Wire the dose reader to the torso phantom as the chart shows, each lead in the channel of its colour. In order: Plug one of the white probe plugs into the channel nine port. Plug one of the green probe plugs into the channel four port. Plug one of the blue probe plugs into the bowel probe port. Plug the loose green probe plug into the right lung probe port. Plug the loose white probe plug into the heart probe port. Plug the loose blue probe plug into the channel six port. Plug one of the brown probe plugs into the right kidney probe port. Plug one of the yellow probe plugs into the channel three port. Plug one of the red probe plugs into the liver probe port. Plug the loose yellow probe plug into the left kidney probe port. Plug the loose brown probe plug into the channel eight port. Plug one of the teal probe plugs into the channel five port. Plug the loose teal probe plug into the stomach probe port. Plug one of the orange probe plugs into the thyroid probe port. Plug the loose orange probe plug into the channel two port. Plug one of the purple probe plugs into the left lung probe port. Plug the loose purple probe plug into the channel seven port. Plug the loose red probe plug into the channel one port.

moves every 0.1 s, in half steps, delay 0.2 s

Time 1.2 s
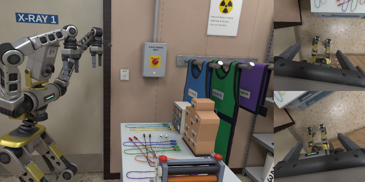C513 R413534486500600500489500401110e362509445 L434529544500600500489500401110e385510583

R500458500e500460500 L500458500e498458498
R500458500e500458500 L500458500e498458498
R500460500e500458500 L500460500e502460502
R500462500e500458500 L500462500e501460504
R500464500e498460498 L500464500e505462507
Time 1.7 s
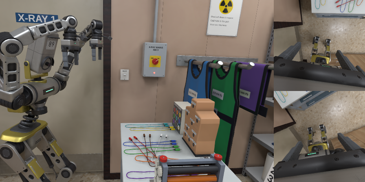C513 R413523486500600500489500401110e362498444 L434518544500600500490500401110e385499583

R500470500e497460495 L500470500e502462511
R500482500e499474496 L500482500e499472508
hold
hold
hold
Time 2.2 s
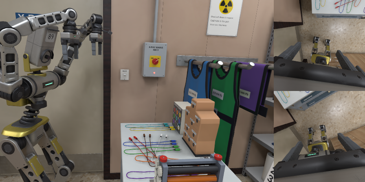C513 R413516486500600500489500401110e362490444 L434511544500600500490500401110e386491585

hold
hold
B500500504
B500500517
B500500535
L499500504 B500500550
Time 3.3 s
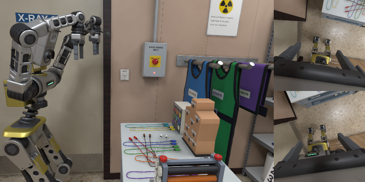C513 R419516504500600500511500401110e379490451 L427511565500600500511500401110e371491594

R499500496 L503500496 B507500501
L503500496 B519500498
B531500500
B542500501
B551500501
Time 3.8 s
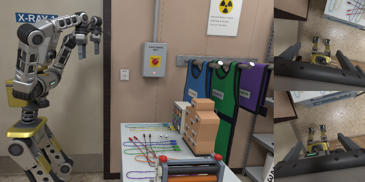C513 R426516506500600500513500401110e387490453 L434511567501600500513500401110e377491596

B558500500
B562500500
B563500501
B562500501
B558500500
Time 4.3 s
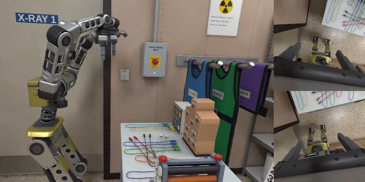C513 R455516510500600500513500401110e412490456 L462511572500600500513500401110e401491599

B551500500
B543500501
R496498499 B533500501
B521500500
B508500500
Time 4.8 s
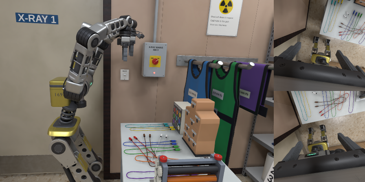C513 R485516515500600500514500401110e445490461 L492511576500600500514500401110e435491603

B501500508
B499500523
L499500504 B500500540
R503500505 B500500553
B500500562
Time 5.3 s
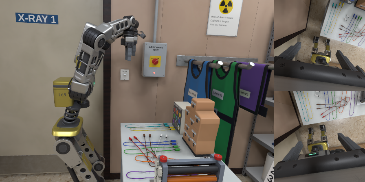C513 R487516520500600500520500402110e452490464 L490511582500600500520500402110e432491606

B500500566
B501500564
L500500500 B501500557
B500500546
B500500530
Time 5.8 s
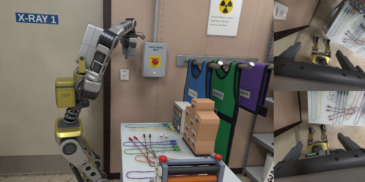C513 R488516541500600500542500409110e466490478 L476511602500600500543500410110e414491611

B500500513
R503502496 L503500496
hold
hold
hold
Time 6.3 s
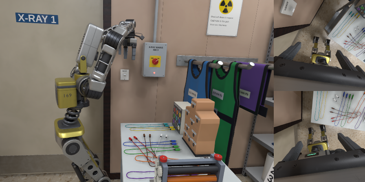C513 R487516545500600500547500412110e469490482 L472511605500600500548500412110e409491611

R518522491500500500460e527514487 L505498497494496499500
R540546483500500500460e548528472 L511496494489494496500e508508512
R557574476500500500460e562540462 L516496491485492495500e511512520
R562592473500500500460 L516494491483490495500e511510518
R562600471500500500460 L516492489481490494500
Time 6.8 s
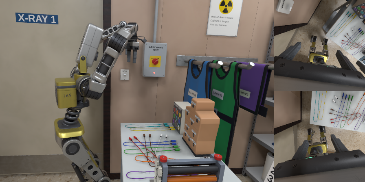C513 R495526542500600500547500412062e478495476 L474511604503600493551493414110e411492613

R562600471 L519492487481488494500
R564602471503496496500 L521492487479488494500
R564602473507492493500e545564451 L523492488477488494500
R562604473512486490500e537568444 L523490488474486495500
R562604473515482484500 L523490486472486495500
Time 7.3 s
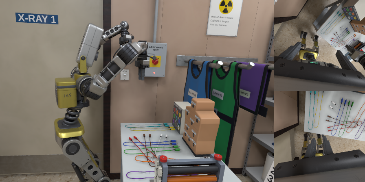C513 R512554534502600502550501413022e491509464 L479508601510596474559473424110e413495616

R560602472516478480500e522580437 L521490486472486495500
R560602472518476479500e516588436 L521488486472486497500
R560602472516478479500e507588440 L523488486472488497500
R560602474514480478500e501588447 L525488486474488497500
R560602474514482480500e495574459 L523488488474488497500
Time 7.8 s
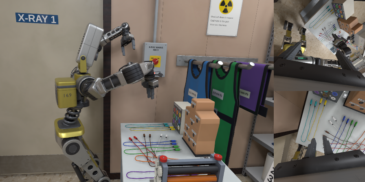C513 R529583527517597520567503426022e496531448 L486505597518586452567453442110e415498621

R560602474511484484500e495564471 L521488487474490499500
R560604474506490489500e502556486 L518490489476490500500
R560606474e510538502 L520490491476490500500
R557606478e518524515 L518490491478492500500
R554604481e522528522 L516490491480494500500
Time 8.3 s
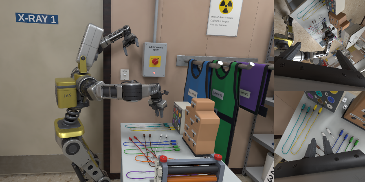C513 R545612520525592530575501434022e497548441 L491502594525572435571441462110e417501624

R541588487e520528522 L514492492484494501500
R526566492e515526517 L511494496486496499500
R514534499e510514512 L505494497
Re503502505
R502500500 L498500498500500500500
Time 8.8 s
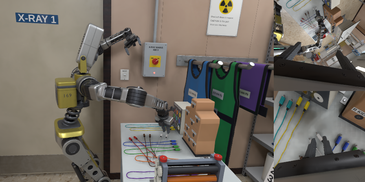C513 R554632516525592530575500434022e501554446 L495500592528562427573437473110e417502626

hold
hold
R497516504500502500506
R497532506
R499534504
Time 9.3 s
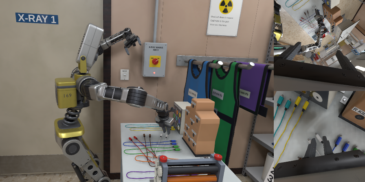C513 R554634517526592530575500434028e502555447 L495500592528562427573436474110e417503627

R500526502
R500516502
R500508500498500500472
hold
hold
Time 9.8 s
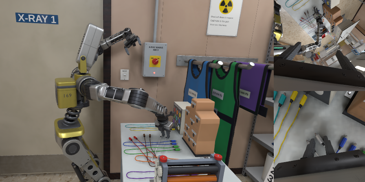C513 R554640518526592529575500433028e503556449 L495500592528562427573436474110e417503627

hold
R500496500502502500500
R501480504506510501500
R506464511509520504500
R514464525517534507500
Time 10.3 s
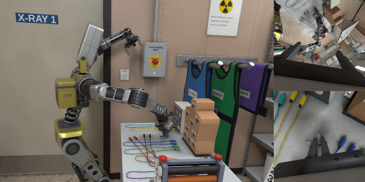C513 R554638518527592530572501431011e503556448 L495500592528562427573436474110e417503627

R521474540525546511500
R524484545528550513500
R529490544528550513500e515496527
R533496543530550514500e517500530 L500500500
R537496541528548513500
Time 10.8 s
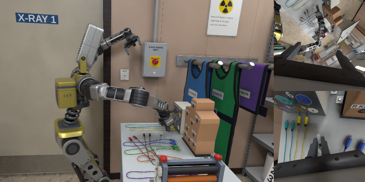C513 R559632526530588536543522412011e504556451 L495500592528562427573436474110e417503627

R543498532522536512500
R543498522513520506500
R526500511506508503500
R509500504
hold
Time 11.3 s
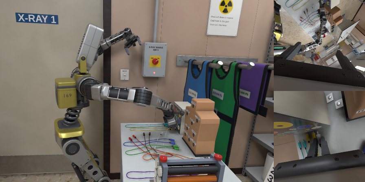C513 R570631535534584543510542410011e509558460 L495500592528562427573436474110e417503626

hold
hold
hold
hold
hold
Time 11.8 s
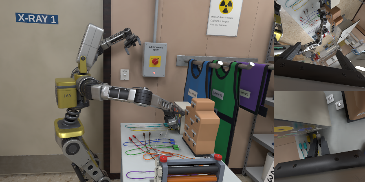C513 R570631535534584543510542410011e509558460 L495500592528562427573436474110e417503626

R504500499499500504500
R508500499501498508500
R512500502
R516500503
R520500502
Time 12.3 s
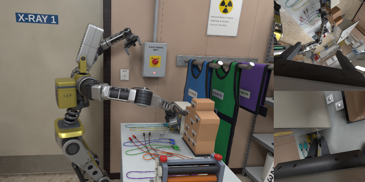C513 R572631535531585543509542410011e510559462 L495500592528562427573436474110e417503626

R526500503500500500500
R528500503
R526500503
R508500501
R496502499
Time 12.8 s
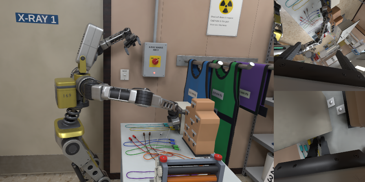C513 R574631536528586543509542410011e511560464 L494500591528562427572436474110e417503626

R494502501
R494500501
hold
R494500501
R494500501500500502511
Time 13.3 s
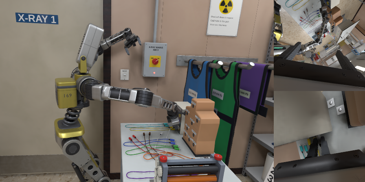C513 R574631536531585543509542410011e510559463 L495500592528562427573436474110e417503627

hold
R496500499
hold
R498496498
R491474484496500499500
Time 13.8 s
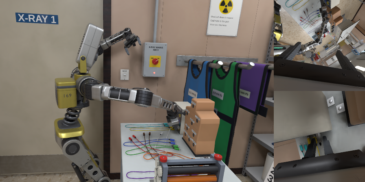C513 R573632536530585543509542410022e510559463 L495500592528562427573436474110e417503626

R482452464492504499500
R474448430482510497500
R467458401470514497500e466458441 L500500500
R466480382464516498500
R468504374462518497500
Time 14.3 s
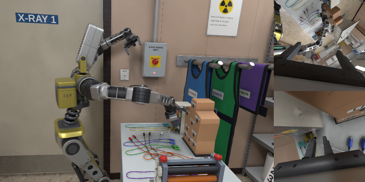C513 R568621521535589529504530405022e504551452 L495500592528562427573436474110e417503627

R472530373464518498500
R478544384468514496500e471522460
R489552417480510498500e482528474
R496552453490504500500e494520491
R500534480e500506500
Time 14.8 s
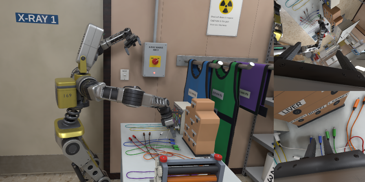C513 R561629491539592498491502400022e496554440 L495500592528562427573436474110e417502627

hold
hold
hold
R506516499502498500500
R511530498502496500500
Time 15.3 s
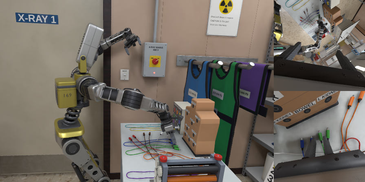C513 R561633488539592496490500400022e496555440 L495500592528562427573436474110e417502627

R509534497500496500500
R504526501
R500516500
R500508500500500500478e500510498
R501502496e497508495
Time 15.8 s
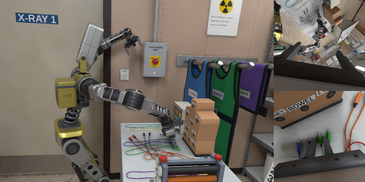C513 R563640488539592498493500400022e498557442 L495500592528562427573436474110e417502627

R499496496e496502491
R493476503
R483454515
R472440542
R464442567
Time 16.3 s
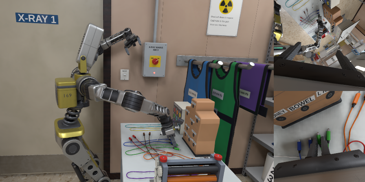C513 R561635489539592498493500400012e496557440 L495500592528562427573436474110e417502627

R462452585
R463462593500498500500
R466468599500494500500
R472472601500490500500e539480564
R477476604502488500500e538476572
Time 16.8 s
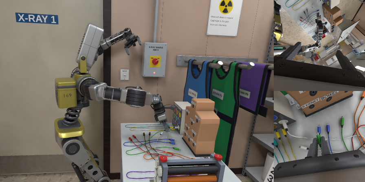C513 R551622512540592498495500400012e503553448 L495500592528562427573436474110e417503627

R483482607502486502500
R491486608500484500500
R501488606500486500500
R518492605500490500500
R533498599500494500500
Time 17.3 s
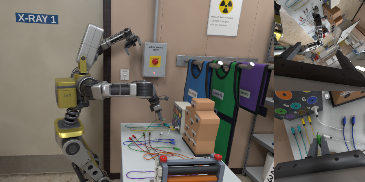C513 R547617541539592503507500400012e512549471 L495500592528562427573436474110e417502627

R556506585
R573512566502498498500
R574512540
R564510518
R538506505
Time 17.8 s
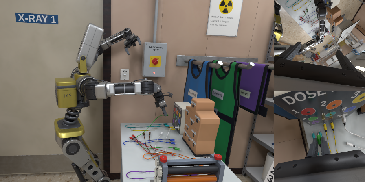C513 R562619562539592504510500401012e514553494 L495500592528562427573436474110e417502627

R512502500
hold
hold
hold
hold
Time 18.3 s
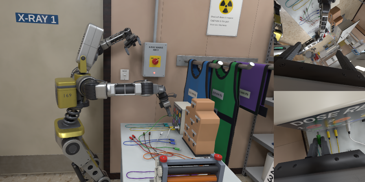C513 R567620562539592505511501401012e514554496 L495500592528562427573436474110e417502627

R502500498
R508500499
R514500501
R516500503
R516500501
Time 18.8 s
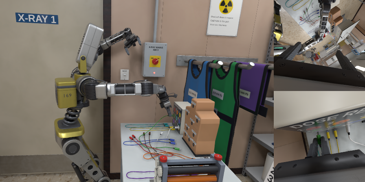C513 R569620562539592505511501401012e514555497 L495500592528562427573436474110e417502627

R522500502
R526500501
R526500501
R522500502
R512500500
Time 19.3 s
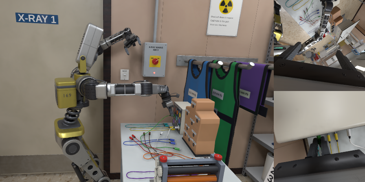C513 R572620563537593504511500401012e514556500 L494500592528562427572436474110e417502627

R500500498
R496500497
hold
R498500500
hold
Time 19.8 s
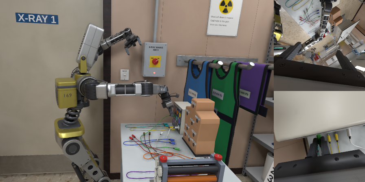C513 R572620563539592505511501401012e514555499 L495500592528562427573436474110e417502627

R498500500500500500511
hold
hold
hold
R498496498
R489474492
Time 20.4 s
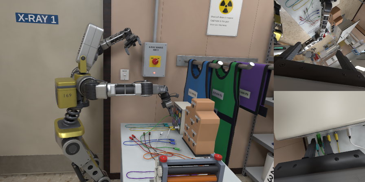C513 R571620563539592505511501401023e514555499 L495500592528562427573436474110e417502627

R479454480
R473456446
R471472411500502500500e495470402
R475494390500512502500
R478512384499522504500
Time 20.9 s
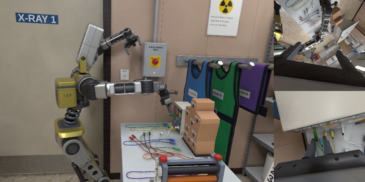C513 R567612557540592505511501401023e514551490 L495500592528562427573436474110e417502627

R481526383497534504500
R485532383498542502500
R486538386498542500500
R488544388500536500500
R491550393500522500500
